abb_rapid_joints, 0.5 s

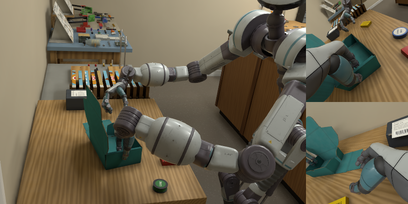R joints 38 44 -14 83 103 -59 5, 709 -306 853, -17 85 -50, 99 14 -9, 61, tips 21 19 153, 30 100 155, 6 101 154. L joints 65 31 -39 83 81 -82 -58, 745 123 866, 1 -4 -100, -3 100 -4, 9, tips 22 -40 153, 30 -71 155, 6 -68 154. Torso joints 491. Base. Camera 949 1169 1610, -25 -87 -43, -97 24 9
T_ROB_R: MoveAbsJ [38.1,43.9,-14.5,82.9,102.8,-58.9,4.6], vmax, fine, tool0;
T_ROB_R: g_MoveTo 61.4;
T_ROB_R: Set_thumb [21.1,18.7,153.4];
T_ROB_R: Set_index [29.6,100.5,154.7];
T_ROB_R: Set_middle [6.1,100.5,154.5];
T_ROB_L: MoveAbsJ [64.9,30.6,-38.7,82.8,80.6,-81.7,-58.0], vmax, fine, tool0;
T_ROB_L: g_MoveTo 9.1;
T_ROB_L: Set_thumb [21.6,-40.2,153.1];
T_ROB_L: Set_index [29.5,-71.0,155.0];
T_ROB_L: Set_middle [5.6,-68.4,154.3];
Set_torso [490.7];
Set_base [0.0,0.0,0.0];

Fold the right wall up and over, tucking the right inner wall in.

T_ROB_R: MoveAbsJ [38.0,43.7,-14.9,82.3,103.1,-58.5,3.7], vmax, fine, tool0;
T_ROB_R: g_MoveTo 56.0;
T_ROB_R: Set_thumb [21.1,20.6,153.4];
T_ROB_R: Set_index [29.5,95.4,154.8];
T_ROB_R: Set_middle [6.1,95.7,154.5];
T_ROB_L: MoveAbsJ [65.0,30.5,-38.8,82.7,80.7,-81.8,-58.4], vmax, fine, tool0;
T_ROB_L: g_MoveTo 0.0;
T_ROB_L: Set_thumb [23.8,-66.6,143.7];
T_ROB_L: Set_index [28.6,-52.5,147.6];
T_ROB_L: Set_middle [6.6,-60.6,149.9];
